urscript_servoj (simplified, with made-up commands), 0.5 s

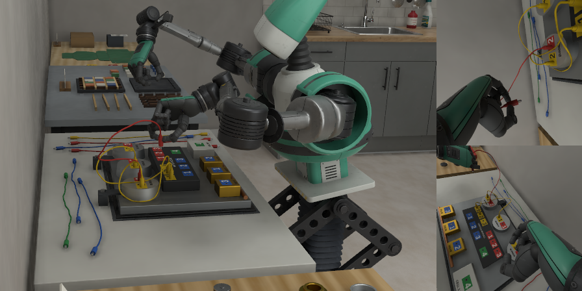R joints 100 87 -64 99 121 -99 -9, 396 -371 264, -40 15 -90, 76 61 -24, 11, tips 17 28 107, 17 66 108, 6 43 74, -10 40 66, -21 39 60. L joints 105 33 -87 136 35 -106 35, 453 64 213, 54 57 -61, -75 66 -4, 1, tips 18 -34 106, 19 -56 108, 7 -45 64, -10 -43 57, -21 -42 52. Torso joints 195. Base. Camera 705 1623 680, -24 -93 -29, -97 24 4
right: servoj([1.7446, 1.5139, -1.1191, 1.7204, 2.1048, -1.7192, -0.1525])
right: rq_move(225)
right: set_thumb([0.017, 0.028, 0.107])
right: set_index([0.017, 0.066, 0.108])
right: set_middle([0.006, 0.043, 0.074])
right: set_ring([-0.010, 0.040, 0.066])
right: set_little([-0.021, 0.039, 0.060])
left: servoj([1.8411, 0.5710, -1.5192, 2.3789, 0.6139, -1.8510, 0.6036])
left: rq_move(252)
left: set_thumb([0.018, -0.034, 0.106])
left: set_index([0.019, -0.056, 0.108])
left: set_middle([0.007, -0.045, 0.064])
left: set_ring([-0.010, -0.043, 0.057])
left: set_little([-0.021, -0.042, 0.052])
set_torso([0.195])
set_base([0.000, 0.000, 0.0000])

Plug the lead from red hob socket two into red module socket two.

right: servoj([1.7433, 1.5154, -1.1201, 1.7167, 2.1056, -1.7192, -0.1577])
right: set_middle([0.006, 0.044, 0.074])
right: set_little([-0.021, 0.039, 0.059])
left: servoj([1.8415, 0.5650, -1.5197, 2.3750, 0.6140, -1.8529, 0.6037])
left: rq_move(255)
left: set_thumb([0.019, -0.038, 0.105])
left: set_index([0.020, -0.051, 0.105])
left: set_little([-0.022, -0.042, 0.051])
set_base([-0.005, -0.031, 0.0000])
